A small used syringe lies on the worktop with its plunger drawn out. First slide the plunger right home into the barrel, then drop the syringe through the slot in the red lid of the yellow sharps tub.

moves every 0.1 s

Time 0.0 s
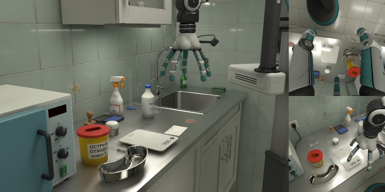C513 R539538509500600500403500476158t500410647i585472647m553573647r447573647l415472647e624426539

R501499501
R497503502500499500500t500504500i496501500m498497500r502497500l504501500
R491508504500497500500t500507500i493502500m496494500r504494500l507502500
R485514507500495500500t500510500i491503500m494492500r506492500l509503500
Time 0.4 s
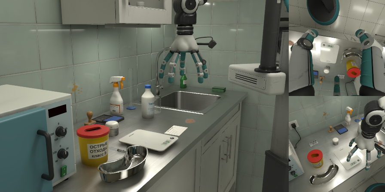C513 R537541510500600500404500473153t500416647i580474647m550568647r450568647l420474647e621426539

R481517508500494500500t500510500i491503500m494492500r506492500l509503500
R478520509501493500500t500509500i490503500m494492500r506492500l510503500
R476522510501492500500t500506500i490504500m494491500r506491500l510504500
R475524510500491501500t500505500i490504500m494491500r506491500l510504500
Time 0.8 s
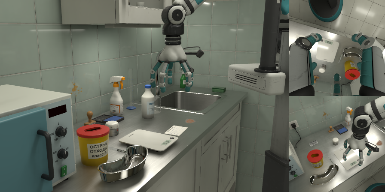C513 R526550513501600501407501462128t500426647i568478647m542558647r458558647l432478647e610432537

R473524511500491501500t500505500i490504500m494491500r506491500l510504500
R473524511501491501500t500506500i490503500m493491500r507491500l510503500
R474525511501491500500t500507500i489503500m493491500r507491500l511503500
R474525511501491500500t500508500i489503500m493491500r507491500l511503500
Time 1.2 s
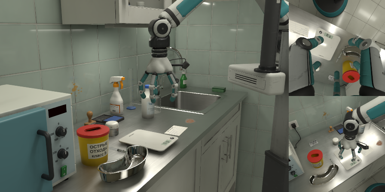C513 R514561518501600502414502450106t500434647i556482647m534547647r466547647l444482647e598440536

R473524511500491501500t500509500i489503500m493491500r507491500l511503500
R473524511500491501500t500509500i489504500m493491500r507491500l511504500
R474524510500491501500t500509500i489504500m493491500r507491500l511504500
R474525510501492501500t500509500i489504500m493490500r507490500l511504500
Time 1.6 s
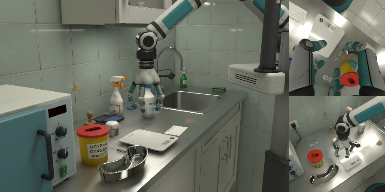C513 R502572522500600502421502438081t500445647i543486647m526537647r474537647l457486647e586450536

R474525510501492501500t500509500i494502500m497495500r503495500l506502500
R474525510500491501500t500510500i494502500m497495500r503495500l506502500
R474524510500491501500t500511500m498497500
R474525510500491501500t500505499i498500499m499499499r501499499l502500499
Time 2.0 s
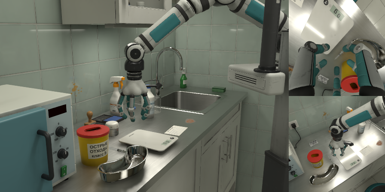C513 R490583526500600503430502429063t500458647i536488647m523531647r477531647l464488647e576463537

R474526510501491501500t500507498i489503497m493491497r507491497l511503497
R475526509501492502500t500502500i499500500m499499500r501499500l501500500
R475525507501492502500t500501500i499501500m499499500r501499500l501501500
R477523503501492502500t500507498i493503497m496494497r505494497l507503497
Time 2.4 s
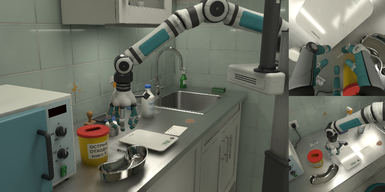C513 R478595530498600504440502420056t500461646i533489646m520528646r480528646l467489646e569479538

R479522499501492502500t500502500i502499500m502502500r499502500l498499500
R483520496500493502500t500501501m502503501r498503501
R487519495500494502500i506498502l494498502
R492517496501496502500
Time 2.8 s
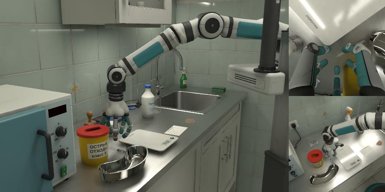C513 R471604528496600505448502415057t500463647i534489646m521529646r479529646l466489646e565494538

R497516497
R500510499
hold
R501499500
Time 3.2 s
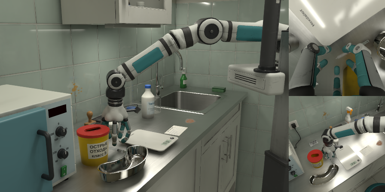C513 R470608528495600505449502414058t500463647i535489646m521530646r479530647l465489646e564500537

hold
hold
hold
R502498501
R503497501
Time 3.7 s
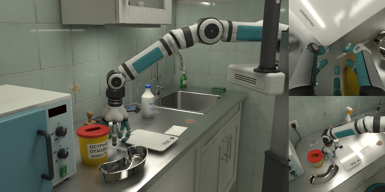C513 R470608527495600505448502414058t500463647i535489646m521530646r479530647l465489646e564500537

hold
hold
hold
R504506496500499500500t500503500i498500500m499499500r501498500l502500500
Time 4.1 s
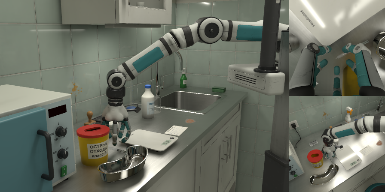C513 R470608527495600505449502414058t500463647i535489646m521530646r479530647l465489646e564499537

R505512491
R505513491t500507497i492503497m495493497r505492497l509503497
R503511494t500502500i499501500m500499500r500499500l501501500
R503509498m500499500r500500501
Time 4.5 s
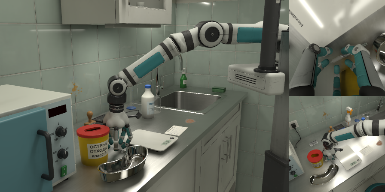C513 R471614524495600505449502414048t500468646i531490645m519526645r481526646l470490645e564502535

R502506500t500506499i492502498m495493498r505494498l507502498
Rt500500501i500500501m500501501r500500501l500500501
Rt500502500i498500500m499499500r502498500l502500500
Rt500499501i502499502m501502502r499501502l498499502
Rt500504500i498501501m498497501r502497501l502501501
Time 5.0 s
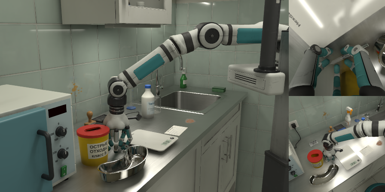C513 R471615524495600505449502414045t500470646i529490646m518525646r482524646l471490646e564504535

Rt500505500i497501500r503496500l503501500
Rt500505500i496502500m497496500r503495500l505502500
Rt500505500i495502500m497496500r504495500l505502500
Rt500505500m497496500r503496500l504502500
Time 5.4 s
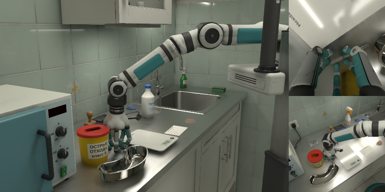C513 R471615524495600505449502414034t500475647i525492647m515521647r486520647l475492647e564504535

Rt500505500i495501500m497496500r504495500l505502500
Rt500505500i495501500m497496500r504495500l505502500
Rt500505500i495502500m497496500r500499499l500500499
Rt500505500i495502500m497495500l499500500
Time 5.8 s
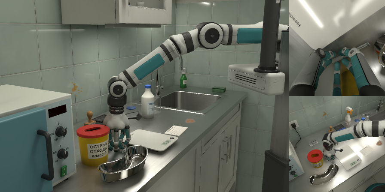C513 R471615524495600505449502414024t500482647i521493647m513518647r489517648l479492647e564504535

Rt500505500i494503499m500500499r499500499
Rt500505500i494503499l500501500
R501500501t500505500i494503499m501500499
Rt500505500i494503500
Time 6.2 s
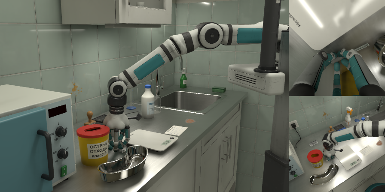C513 R471615524495600505449502414021t500488647i516494647m512518647r488518647l477492647e564504535

Rt500505500i494503500
Rt500505500i494503499
Rt500506500i493504499
Ri492504500
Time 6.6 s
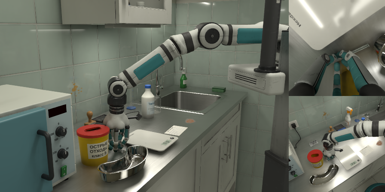C513 R471615524495600505449502414018t500493648i513495649m512519647r488518647l477492647e564504535

Ri491504501
Rt500507496i487505496m497493497r504494497l507502497
Rt500516489i478508482m490483489r512483489l519506490
R502504500t500523483i468511469m484474481r518475481l528509482
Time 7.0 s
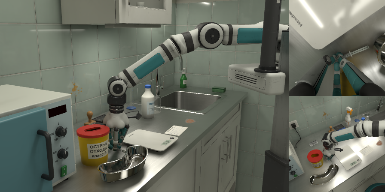C513 R471614524495600505449502414014t500495647i510496652m510519646r489516646l484494644e564504535

Rt500524482i466512465m484472478r518475479l524509483
Ri467510469m487471480r516474479
Rt500520485m490471480
Rt500518487i469508474m493472483r514474480l516506488
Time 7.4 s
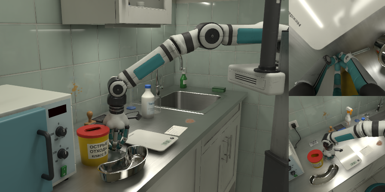C513 R471615524495600505449502414010t500498645i510498648m504519645r491516646l490495641e564504535

Rt500514490i474507480m497476488r511479485l511505492
R502499501t500510494i479505485m501481492r508483490l506503496
R501490504499499501500t499507496i485504490m505486496r504488494l501502500
R500478508499498503500t499504498i490503493m507491499r500493497l496500502
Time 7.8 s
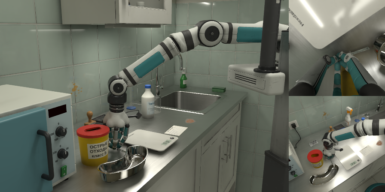C513 R471612525494600504450501413009t500498645i511497649m507517645r491515645l488494642e564502536

R499470514498496507500t500504498i489503493m501492498r501495498l498501501
R498467517498493510500t500505498i487504492m498492496r503494497l500502500
R495467513498492513500t500506497i486504491m495491495r504494496l503502498
R492468505499491514500t500506496i485504490m496490494r503496497l504501498
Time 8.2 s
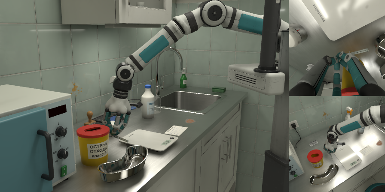C513 R468599530477597500460491409005t500499645i511497648m507516645r493510643l486496643e567483540

R489468496500491515500t500506496i483504490m497489495r503495497l505501498
R486469490500491515500t500507496i482505489m498489495r504495497l505501497
R485469488500490515500t500507496i481505488m498489495r505494496l506502497
R486470488500490515500t500508495i480506487m498489495r505494496l507502496
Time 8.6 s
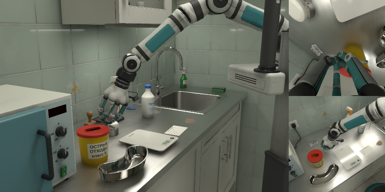C513 R461585526456590495477484404001t500500645i511497648m504514643r492509643l487496642e572471540

R486470489501491516500t500506496i482505489m500492497r504496497l504501498
R486471490502491516500t500509494i477506485m498488494r507492494l509503495
R485472489502491516500t500510493i476506484m497487493r508491493l510503494
R485475488502492516500t500511492i475507482m497487492r508491492l511503493
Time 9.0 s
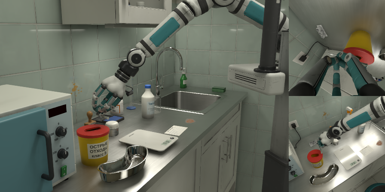C513 R454573521437577490494483402000t500500644i511498648m503513642r492508642l488496642e575465539

R485478487503493516500i474507481m496486491r509490491l511503492
R484481486504494516500t500512491i473507480m496486491r510489491l512504492
R483485485504494516500i472507479m496485491r510489490l513504491
R483489485503494516500t500514490m495484490r511488489
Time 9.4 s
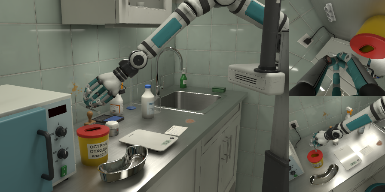C513 R446566515422561487507488401000t500500644i511498648m502512642r492508642l489496642e576465537

R484492485504495516500i471508478l514505490
R484493486504496516500t500515489i470508476m494483489r512487488l515505489
R487496487504497515500t500516488i469508475m494483488r513486487l516506488
R490497488503497513500i468508474m493482488l517506488
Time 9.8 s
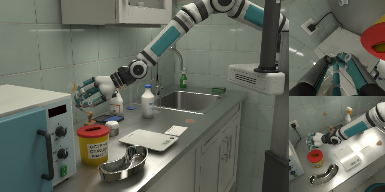C513 R439563508411544486514497401000t500501644i511499648m502512641r492507642l489496641e573470534

R493501491502497510500t500517487i467509473m493481487r514485486l518506487
R497504494502498507500i467509472m493481486r514484485l518506486
R499503497501499504500
hold
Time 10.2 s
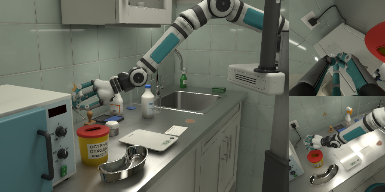C513 R437564506408536484517500401000t500501644i511499648m502511641r492507642l489496641e571475532

hold
R502499501
R503499502
R509501510501500497500
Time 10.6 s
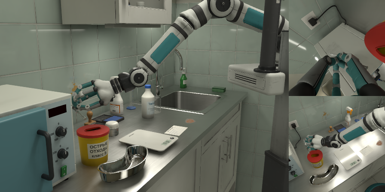C513 R437564506408536484517500401000t500501644i511499648m501511641r492507642l489496641e571475532

R517503521503501493500
R524505531504501490500
R528508537505501489500
R530511539505501488500
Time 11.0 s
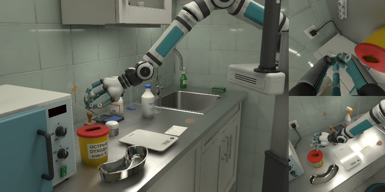C513 R448568520414550488516504401000t500501644i511499648m501511641r492507642l489496641e575467537

R531513540505501487500
R531515541506501487500
R532517541506501487500
R531518540506501488500
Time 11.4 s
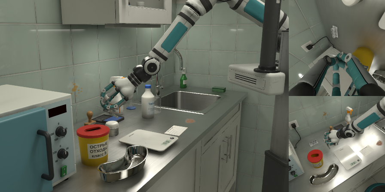C513 R461576538425566494516509402000t500501644i510499648m501511640r492507642l489496641e578460544

R530518540506501488500
R530520539506501488500
R530520539506501488500
R530520540506500487500
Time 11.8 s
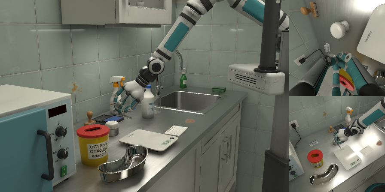C513 R475585555438579501517515403000t500501644i510499648m501511640r492507642l489496641e579458551

R529519540505500487500
R529520540505500488500
R529521541505500488500
R529522541504500488500
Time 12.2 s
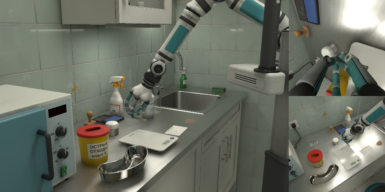C513 R487595572454588508521519404000t500501644i510499648m501511640r492507642l489496641e579459558

R528522539504500488500
R526522535504500489500
R524520532504500490500
R520520526503500492500
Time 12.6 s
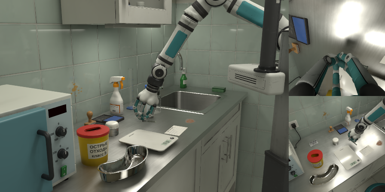C513 R498605588468594512524521405000t500501644i510499648m501511640r492507642l489496641e578463565

R514520519502501494500
R509516510502500496500
R505512504501500498500
R503507501
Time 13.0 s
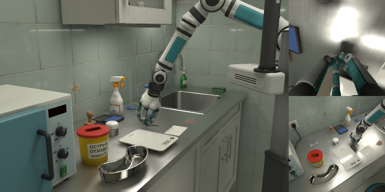C513 R502612592473595514525521405000t500501644i510499648m501511640r492507642l489496641e576468568

R501503500i467508473m492483488l518507487
Rt500510492i475506481m495487493r511489491l513505492
Rt500495499i491500492m501496501r505498499l504502500
Rt500488502i503496498m505502505r500505504l497500504
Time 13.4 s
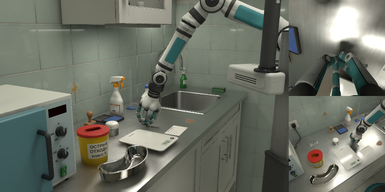C513 R501612592473595514525521405001t500498643i512497648m502511642r491507643l488494643e575469569

Rt500488502i504497499m506503505r499506504l496500504
Rt500488503
Rt500492503m504500502r500503502
R501495500500501500500t500493501i504499500m505502501r498504501l497499500
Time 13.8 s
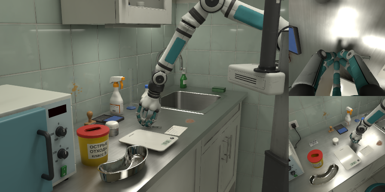C513 R501612592473595514525521405014t500486646i515495647m507514646r490512646l485495646e575469569

R501491500499503499500t500492501i507498500m506505501r496506501l494498501
R501489500498508498500t500490500i510497500m508508500r494508500l491497500
R500490501496512497500t500489500i511497500m507509500r493509500l489497500
R500493501495515496500t500488500i511497500m507509500r493510500l488496500
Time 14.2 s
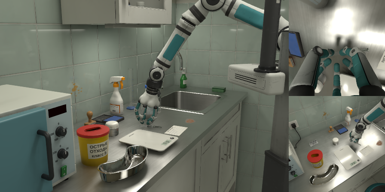C513 R501609592477596514515517403034t500475647i524492647m515520647r485520646l477492646e576467568

R500496501495517496500t500488500i511496500m507509500r493510500l488496500
R500497501494517495500m505507500
R500497502494517495500i505498500
R500498502495517496500
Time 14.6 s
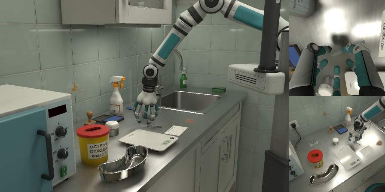C513 R501608593487599510490509401056t500463647i534489647m521529647r479529647l466489646e575469569

R500499502495517496500
R500499501494517495500
R500499502494517495500
R501499502495516496500
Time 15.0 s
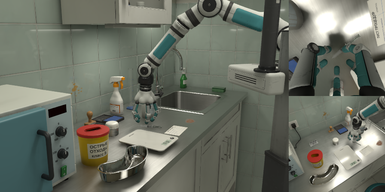C513 R501608594496600504465502406058t500463647i535488647m522530647r478530647l465488646e574473571

R501499502496514496500
R501499500497508498500
hold
R501498499500500500500
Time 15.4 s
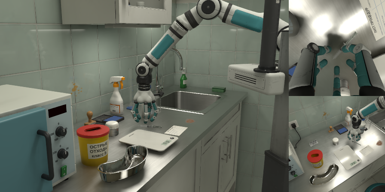C513 R501608594500600500453500412058t500463647i535488647m522530647r478530647l465488646e573475573

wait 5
R501499499
hold
hold
R502500499500497500500t500503500i497501500m498497500r502497500l503501500
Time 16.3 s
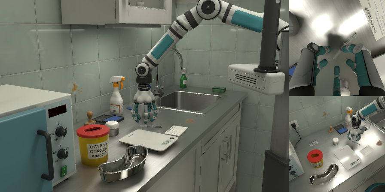C513 R501608594500600500454500411058t500463647i535488647m522530647r478530647l465488646e573476573

R502501500500492500500t500505500i495502500m497496500r503496500l504502500
R502502500500489500500i496502500
R502503500500487500500t500505499i493503498m495494498r505494498l507502498
R502505501500487500500t500501500i499500500m499499500r501499500l501500500
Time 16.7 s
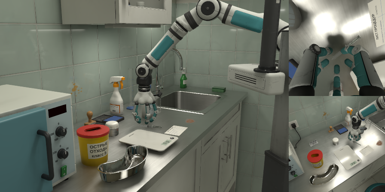C513 R501610594500600500470500405045t500469646i529491646m518524646r483524646l471491646e573476573

R502506501500488500500
R502508500500491501500i502499501
R502510500500494501500
R502510500500497500500r499501500
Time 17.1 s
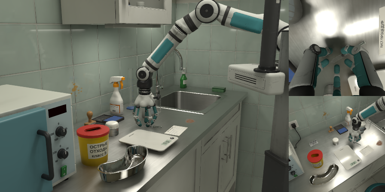C513 R501614595500600499482499402047t500468646i530490647m518525647r482525646l469490646e572479574

R501508499
R501504499
hold
Rt500503500i497501500m498497500r502497500l503501500
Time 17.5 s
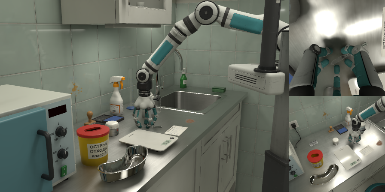C513 R501616595500600500482500402047t500468646i530490647m518525647r481526646l469490646e571481574

Rt500504500i495502500m497496500l504501500
Rt500505500r503496500
Rt500505500i495502500m497496500r503496500l504501500
Rt500504500i495502500m497496500r503496500l504501500
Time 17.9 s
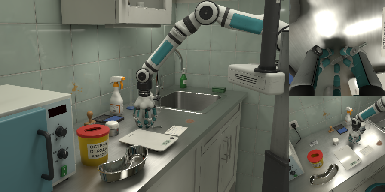C513 R501616595500600500482500402036t500474646i525492647m515521647r484522646l474491646e571481574

Rt500505500m497496500r503496500l504502500
Rt500505500i495502500m497496500r503496500l504502500
Rt500505500i495501500m497496500r503496500l504502500
Rt500505500i495502500m500499500r503496500l504501500
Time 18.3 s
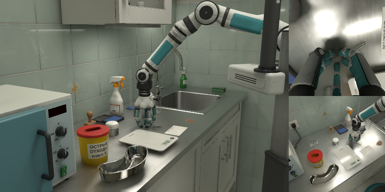C513 R501615595500600499482499402027t500480646i521493647m513518647r487518647l478493647e571481574

Rt500505500i495502500r500500499l505502500
Rt500505500i494503499r500500499l505502499
Rt500505500i494503499l505502499
Rt500505500i494502500l505502500
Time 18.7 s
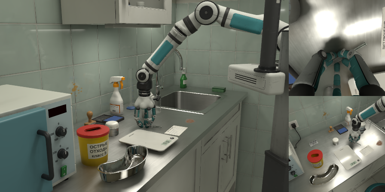C513 R501615595500600499482500402024t500486647i516494647m513519647r487519647l482493647e571481574

Rt500505500i495502500l504502500
Rt500505500i495503500l505502500
Rt500505500i494503499r500499500l506503499
Rt500505500i493503499l506503499
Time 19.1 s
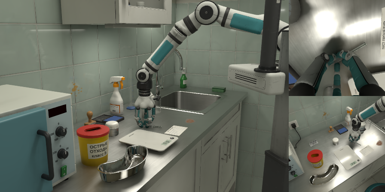C513 R501615595500600500482500402021t500491647i513495648m513519647r487519647l486495647e571481574

Rt500505500i493503499r500499500l506503500
Rt500504499i492503500l506503499
Ri491503500m500498499l508503499
Rt500504498i491503499m499497499r501497499l510504500
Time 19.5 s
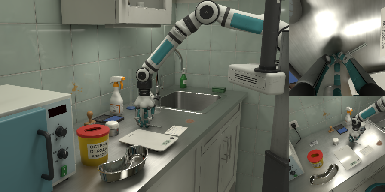C513 R501614595500600500482500402021t500492648i510497651m513520647r487520647l488496650e571481574

Rt500507496i492503493m496493497r503494497l509503494
Rt500507496l508503493
hold
Rt500505497
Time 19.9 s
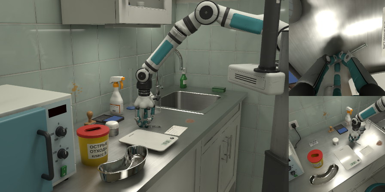C513 R501615595500600500482500402019t500494647i511497648m513520647r487520647l489496648e571481574

Ri493503495l507503495
Ri493503496
R501496496500500501500l506503496
R498484492500499503500i494504496
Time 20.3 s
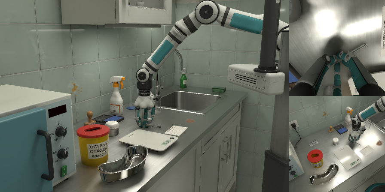C513 R501614594499600500482500402019t500494647i511497648m512520647r487520647l488497648e571480573

R491473484501498506500
R485470475501498509500
R479471467501497512500l506503496
R476472463501497514500l505503496
